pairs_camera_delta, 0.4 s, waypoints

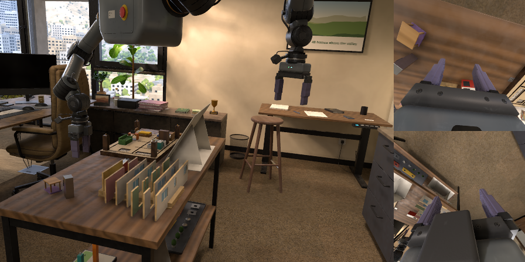R 323 -111 1057, -5 97 25, 63 23 -74, 94. L -483 87 1279, -5 97 25, 21 -23 95, 66. Base. Camera 544, 5 -97 -25

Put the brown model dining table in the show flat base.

R: position x=+0 y=+0 z=+0 | L: position x=-69 y=+55 z=-117 rotation rx=-1.4 ry=+26.5 rz=+6.9 | base forward=+0 left=+0 turn_left=+0.0
